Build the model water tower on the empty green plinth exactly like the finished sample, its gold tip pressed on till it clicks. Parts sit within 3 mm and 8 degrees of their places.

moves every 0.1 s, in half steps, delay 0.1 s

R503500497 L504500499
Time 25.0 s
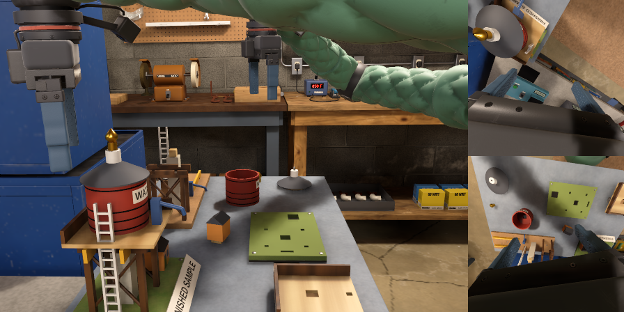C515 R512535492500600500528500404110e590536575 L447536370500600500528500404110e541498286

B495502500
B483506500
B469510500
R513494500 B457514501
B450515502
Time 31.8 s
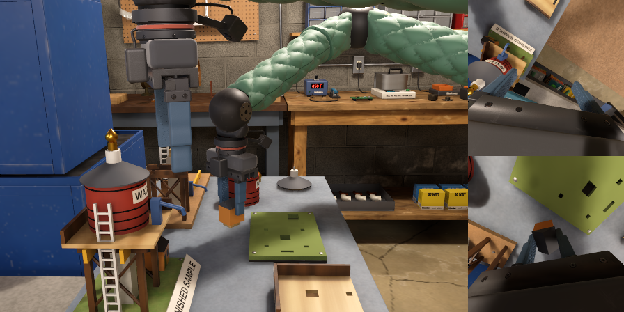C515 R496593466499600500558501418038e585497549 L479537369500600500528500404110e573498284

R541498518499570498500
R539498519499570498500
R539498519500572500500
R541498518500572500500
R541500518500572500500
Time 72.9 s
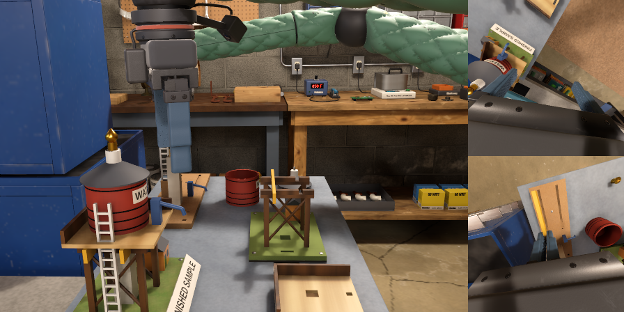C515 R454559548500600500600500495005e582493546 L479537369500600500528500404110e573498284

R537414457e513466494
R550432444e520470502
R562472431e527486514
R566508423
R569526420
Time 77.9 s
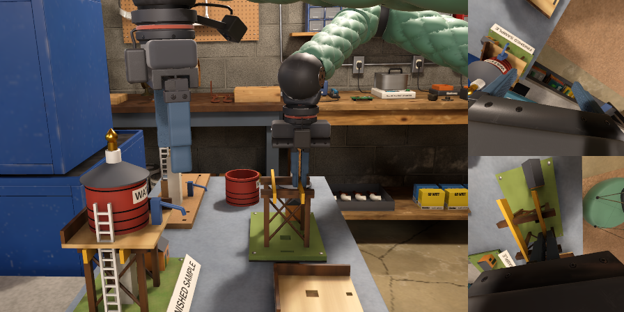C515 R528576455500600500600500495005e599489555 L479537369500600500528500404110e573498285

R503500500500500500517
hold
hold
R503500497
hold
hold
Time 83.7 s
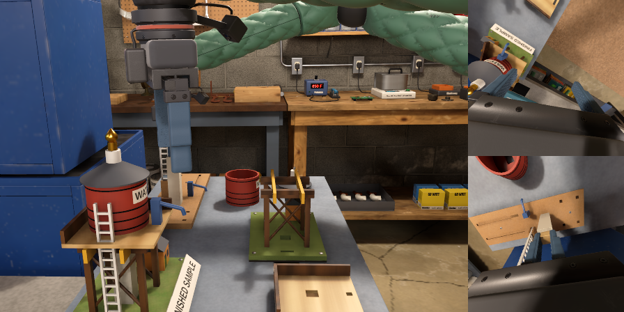C515 R457572509501600499495499400017e578481536 L479537369500600500528500404110e573498284

R526432478
R549428462
R565430450
R572438446500500500500
R575444441
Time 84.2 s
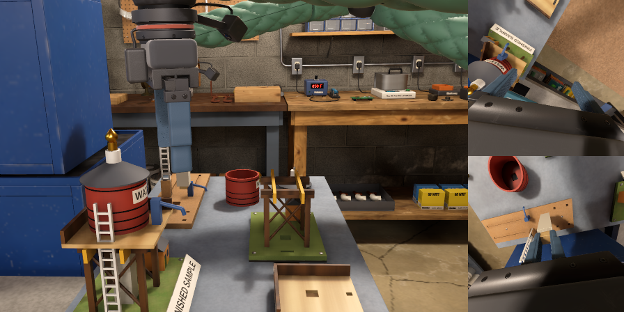C515 R467555500500600500495500400017e588474541 L479537369500600500528500404110e573498284

R577446439
R575446441e524470498
R577444439
R577444439
R577444439
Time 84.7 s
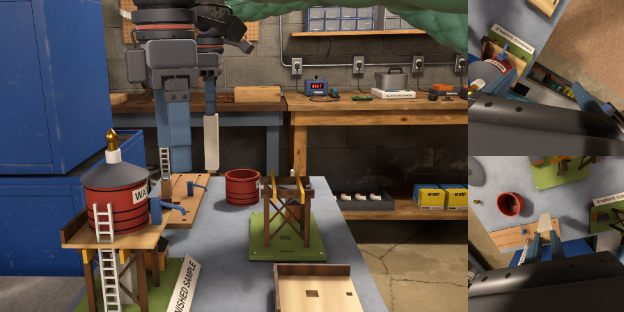C515 R487540484500600500495500400017e600466544 L479537369500600500528500404110e573498284

R577444439
R575446441
R577446439
R579444438
R577448439
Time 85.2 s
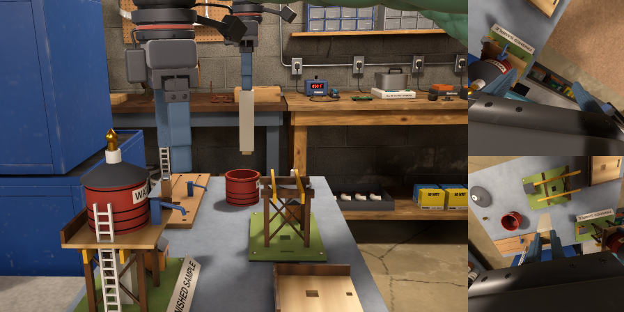C515 R507525468500600500495500400017e610459545 L479537369500600500528500404110e573498284

R574460439
R556514454
R536570471
R517602486
R509608492
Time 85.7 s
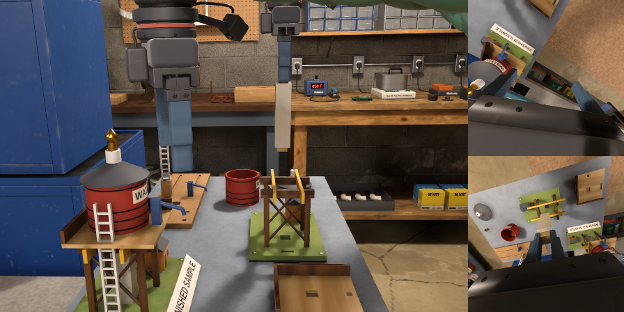C515 R521529456500600500495500400017e611459545 L479537369500600500528500404110e573498285

R508606494
R509604495
R507604496
R505600496
R503580497
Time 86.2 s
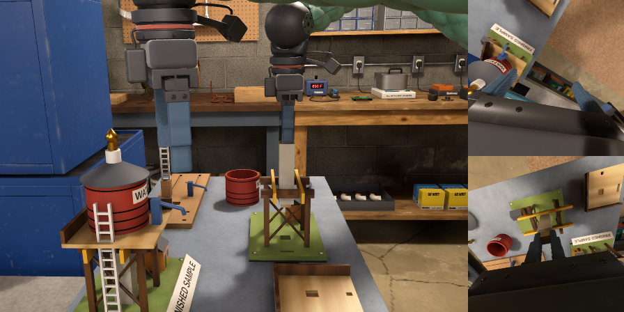C515 R522558456500600500495500400017e603466545 L479537369500600500528500404110e573498284

R503554500
R503526500
hold
hold
hold
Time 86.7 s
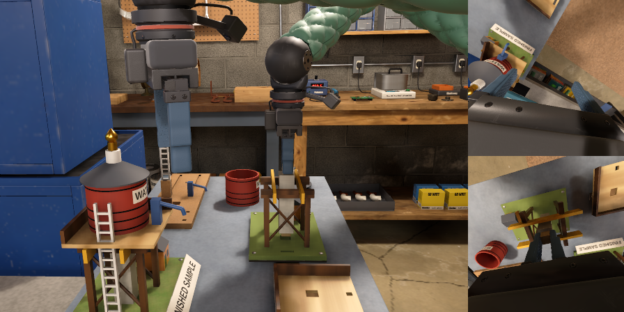C515 R522568456500600499495499400017e600468545 L479537369500600500528500404110e573498284

hold
hold
R502500499
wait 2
R502508499
R502514499
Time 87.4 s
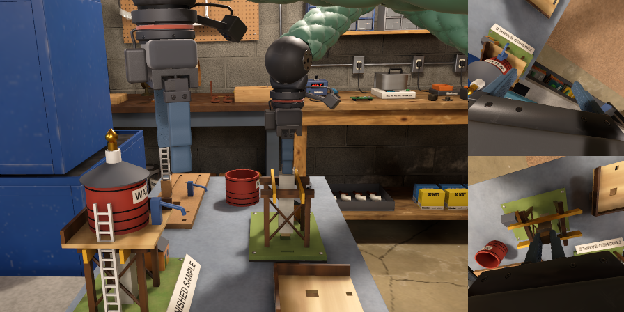C515 R522569455500600499495499400017e600468545 L479537369500600500528500404110e573498285

R502518499
R503518500
R503512500
hold
hold
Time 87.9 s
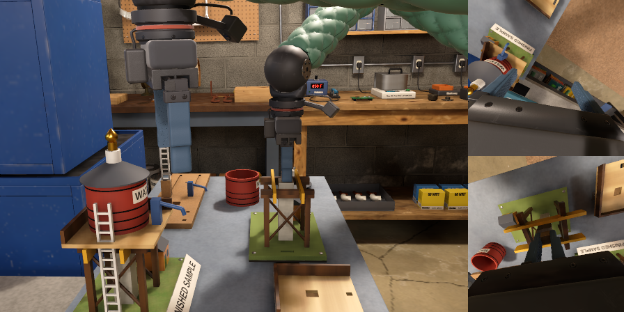C515 R522572456500600499495499400017e599469545 L479537369500600500528500404110e573498285

R503500497500500500517
hold
R503500500
hold
hold
hold
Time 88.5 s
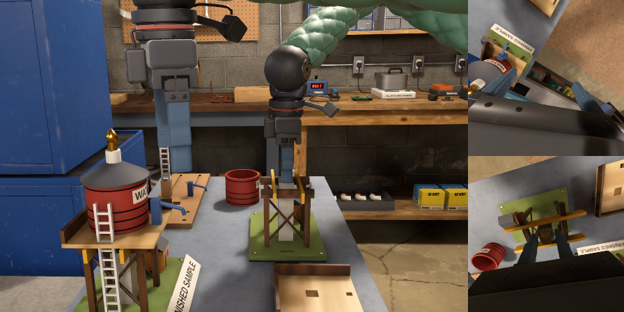C515 R522572456500600499495499400034e599469545 L479537369500600500528500404110e573498285

hold
hold
R502476496
R504454489
R510450458
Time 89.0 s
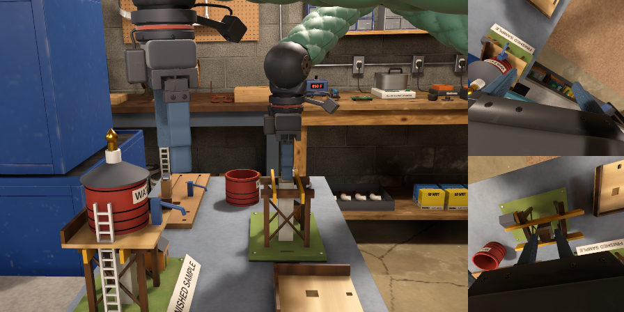C515 R522568455500600499495499400034e600467545 L479537369500600500528500404110e573498285

R516460425501500502496
R518480402
R517500395
R518524402
R517546411497500500500
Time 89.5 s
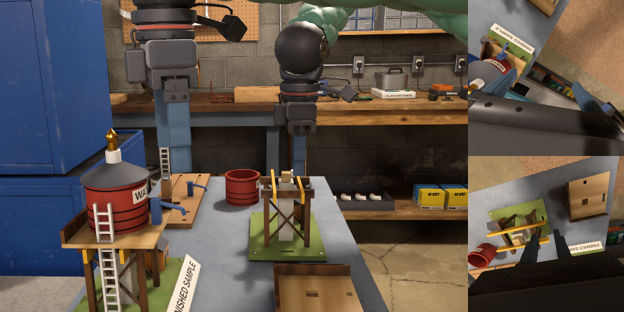C515 R526564431500600501495501400030e589455526 L479537369501600500528500404110e573498285

R515574430e420528447
R511592447e414554462
R508604460e414574475
R508600465e422564468
R507578474e444542466
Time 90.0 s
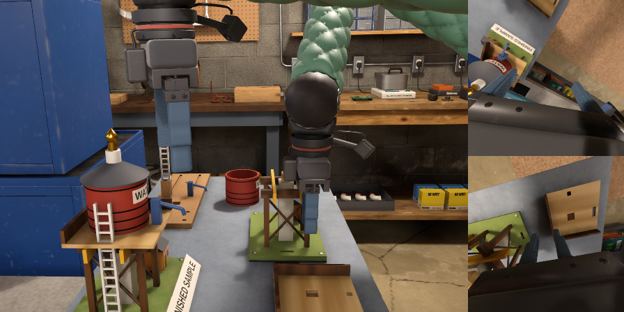C515 R528588417500600500495500400030e569465515 L479537369501600500528500404110e573498285

R508552481e461524468
R505524491e478516482
R503508497
hold
hold
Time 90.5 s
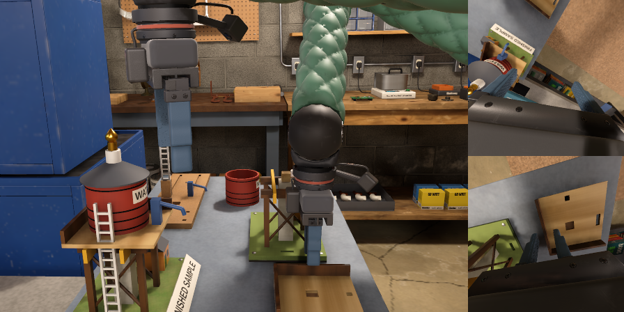C515 R529595414500600499495499400030e565467511 L479537369500600500528500404110e573497285

R502516499
R502532499
R503536500
R503528500
R503516500
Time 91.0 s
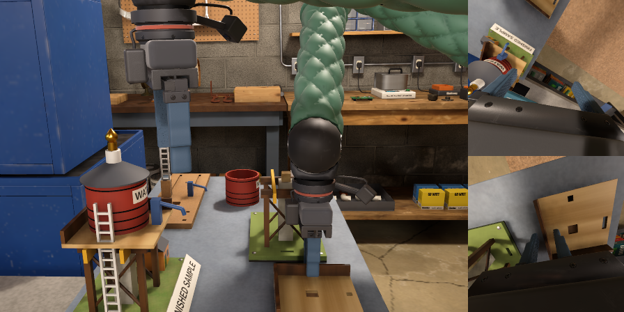C515 R528601414500600499495499400030e562470509 L479537369500600500528500404110e573497285

hold
hold
R503500497500500500470
hold
hold
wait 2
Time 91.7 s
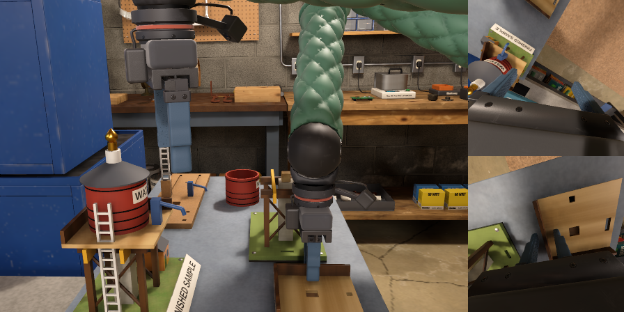C515 R528602414500600499495499400030e562470509 L479537369500600500528500404110e573497285

hold
hold
hold
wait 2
R501478504
R502450512
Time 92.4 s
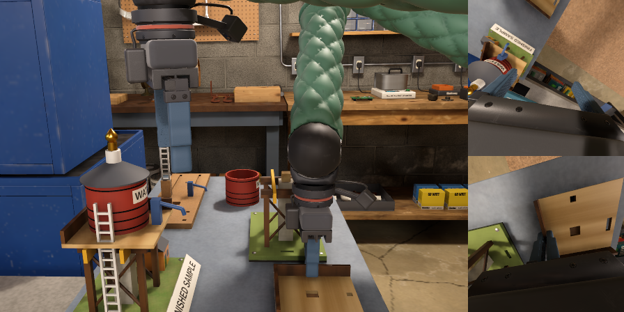C515 R528602414500600499495499400005e563469510 L479537369500600500528500404110e573497285

R502424524
R501408536
R499400542
R497400544
R497402547e555500558
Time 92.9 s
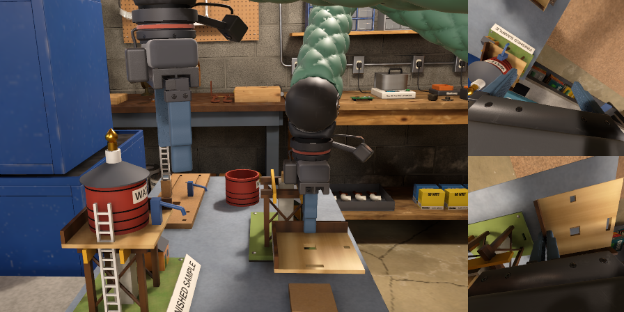C515 R528579423500600499495499400005e579464526 L479537369500600500528500404110e573497285

R498408554e553510558
R496436573e553526565
R494468593e550544570
R491488606e551560575
R491498609e550568573
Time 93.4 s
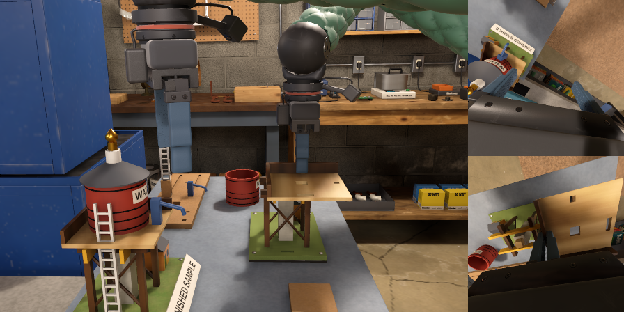C515 R526562443500600499495499400005e596474546 L479537369500600500528500404110e573498285

R492506607e547576567
R494508600e543576558
R495514576e527560540
R498516551e513542523
R500512526
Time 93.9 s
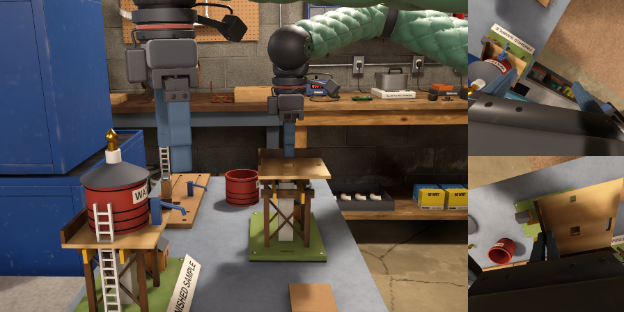C515 R524564467500600499495499400005e608493562 L479537369500600500528500404110e573498284

hold
R503500500501500502500
hold
R503502500
R503506500
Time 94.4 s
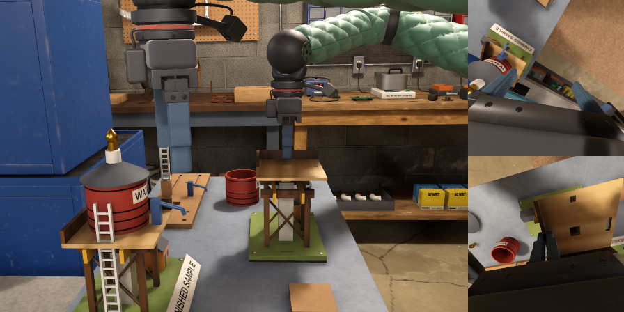C515 R524565470500600500495500400005e609495563 L479537369500600500528500404110e573498284

R503512500
R502516499
R502520499
R504520499
R504516499
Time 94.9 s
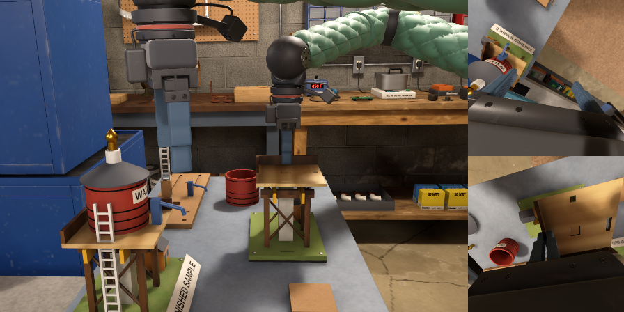C515 R524569470500600500495500400005e608496563 L479537369500600500528500404110e573498284

R503508500
R503502500
hold
hold
R503502497500500500517
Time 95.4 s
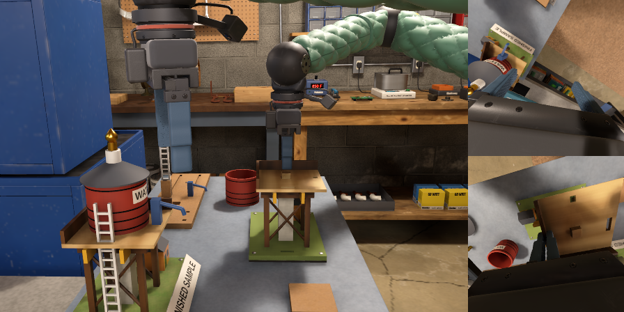C515 R524571470500600499495499400005e608496563 L479537369500600500528500404110e573498284

hold
R503500500
hold
hold
hold
